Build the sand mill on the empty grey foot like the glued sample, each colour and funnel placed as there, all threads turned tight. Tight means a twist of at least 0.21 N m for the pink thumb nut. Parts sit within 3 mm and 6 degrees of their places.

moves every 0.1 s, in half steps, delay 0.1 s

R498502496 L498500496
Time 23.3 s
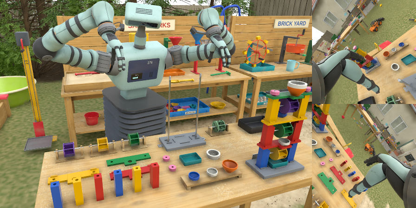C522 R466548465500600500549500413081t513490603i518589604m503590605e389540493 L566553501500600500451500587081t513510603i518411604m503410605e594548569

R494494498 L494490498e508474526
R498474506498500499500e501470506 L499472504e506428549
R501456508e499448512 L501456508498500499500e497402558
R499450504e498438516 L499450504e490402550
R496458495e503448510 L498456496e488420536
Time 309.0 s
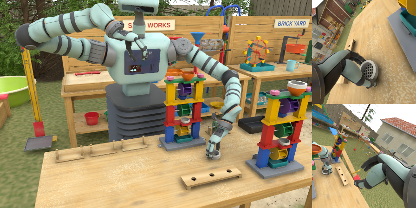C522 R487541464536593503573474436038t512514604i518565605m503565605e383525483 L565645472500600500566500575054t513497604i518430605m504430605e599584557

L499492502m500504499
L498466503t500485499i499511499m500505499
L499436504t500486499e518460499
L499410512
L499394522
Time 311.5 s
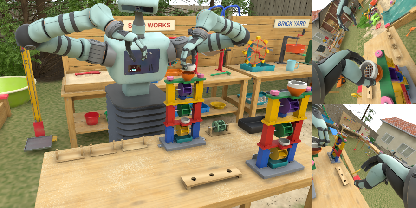C522 R487541464536593503573474436038t512514604i518565605m503565605e383525482 L536555496501600500566500575052t512495605i518430605m503430605e606531558

hold
hold
hold
hold
hold
L498504499500500503500
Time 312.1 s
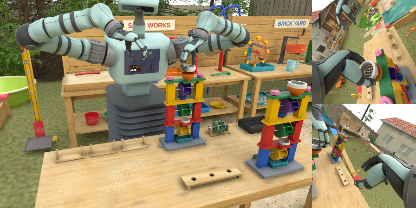C522 R487541464536593503573474436038t512514604i518565605m503565605e383525483 L536556496500600499566500575052t512495605i518430605m503430605e606532558

L494512498501500506500
L496512499502500504500
L499510502
L500508503
L499506504
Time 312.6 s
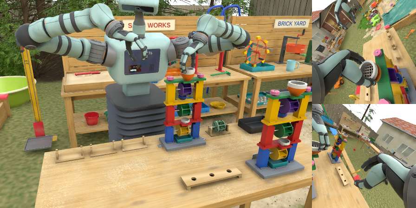C522 R487541464536593503573474436038t512514604i518565605m503565605e383525483 L535558495498600501566501575052t512495605i518430605m503430605e606534557

L499506504
L500508503
hold
hold
hold
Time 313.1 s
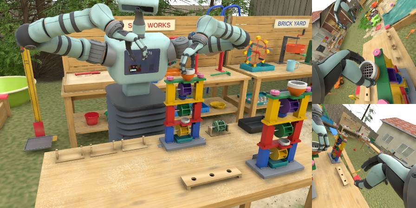C522 R487541464536593503573474436038t512514604i518565605m503565605e383525482 L535560496497600501566501575052t512495605i518430605m503430605e607535558

Lt502485499i500509499
hold
hold
hold
Le501510496
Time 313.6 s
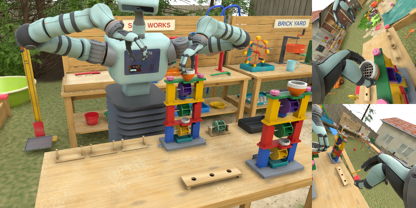C522 R487541464536593503573474436038t512514604i518565605m503565605e383525483 L535560496498600501566501575052t513495604i518430605m503430605e607535558

Le500536483
Le497560470
Le492568464
Le489566467
Lt501489500i499507500m500503500e485564467
